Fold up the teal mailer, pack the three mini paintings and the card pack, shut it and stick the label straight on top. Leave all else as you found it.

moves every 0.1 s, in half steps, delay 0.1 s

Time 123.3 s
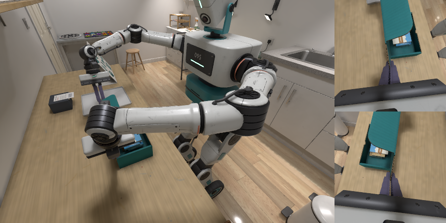C538 R419615402516591462410497456003e452545487 L452615332480591535590503544002e541550313

hold
R508500503500520500500 L508498503500482500500
R517500507498542500500 L515500509502460500500
R525500506498560500500e514456551 L519500517502440502500e560468473
R528500504498572498500e521438536 L522500522502426500500
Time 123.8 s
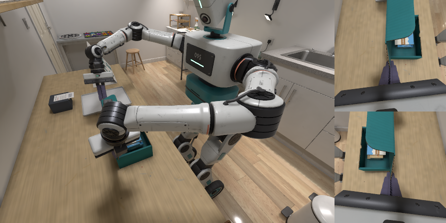C538 R421615402507591459403497476002e453542493 L454615334472591531579503561002e546549310

R532500499500576498500 L520500526504424500500
R532500495500574498500 L516500527504428500500
R529502492500570498500 L512500527502430500500
R525500488500568498500 L506500530502430500500
R525500484500568498500 L502500530502432500500
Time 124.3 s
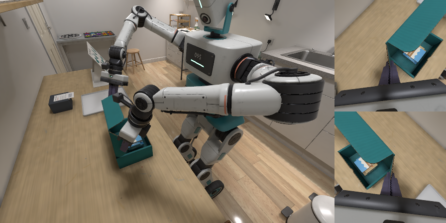C538 R429615402479590462410498544002e460524495 L459615340457590507521502598002e556537308

R525502482498568498500 L500502530502432502500e458482525
R522504480496570502500e522472418 L498502530502430504500e450500526
R522506478494570504500e501510434 L496504530501432508500
R519512486489550515500e489526459 L500510526495450518500
R518518499484526525500e482534479 L509516517490474529500
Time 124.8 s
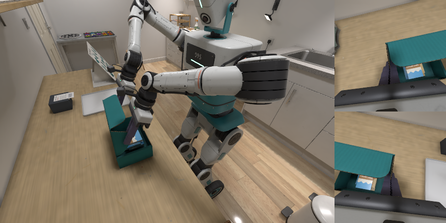C538 R435616397456587478455500589002e466514475 L459616348456587479458501591002e544532316

R521526506483510535500e473548486 L517524511483490537500
R519530509481502542500e466570479 L519530509479496542500
R517532509481500542500e473574462 L517532507479500542500
R513530507483498537500e486568447 L514530505481502538500
R508520503490498525500 L510520505488502523500
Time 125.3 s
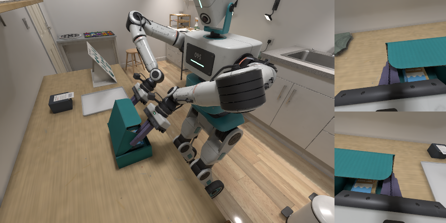C538 R440622399428561467460502591002e459528469 L463622351429560463453498588002e538539318

R504508500
hold
hold
hold
L498502500500502498513
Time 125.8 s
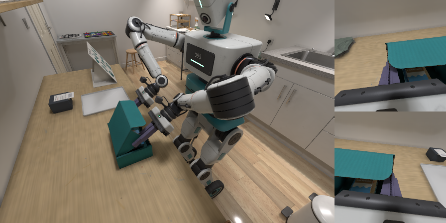C538 R441624399424554465459502591002e458534464 L464624352425554461453498588002e534545319

hold
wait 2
L498500500
hold
L506498502
L539494511500504494500
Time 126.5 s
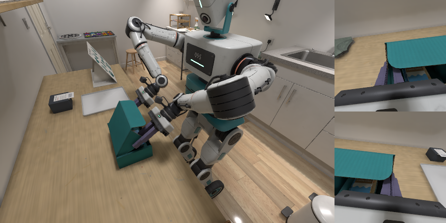C538 R441624399424554465459502591002e458534464 L464624352425554462454498589015e534545319

L572490516497510484500
L574484492491524463500
L559480465485538441505
L543468466485544439500e606388490
L528460480488546447500e581404512
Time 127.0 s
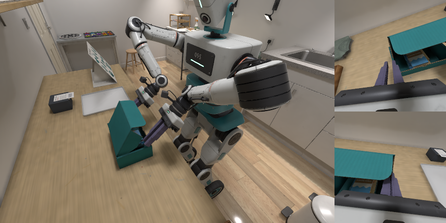C538 R441624399424554464459502591002e458534464 L479621350436571470472515595015e549532314

L519454486488546451518e556422524
L508446499487550457500e536444523
L499438514487558461500e516484505
L494436523487562461510e492512495
L480440530489566459500e459508509
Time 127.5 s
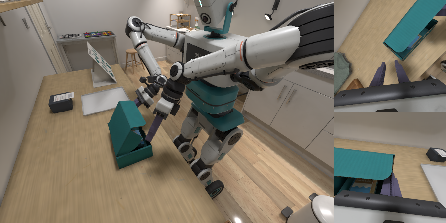C538 R441624399424554464459502591002e458534464 L483607349461590484527528592033e563515317

L459450543495568458508e422500534
L433470562501566460500
L417486567505558463505
L424494558506546471500
L443496543507534481500
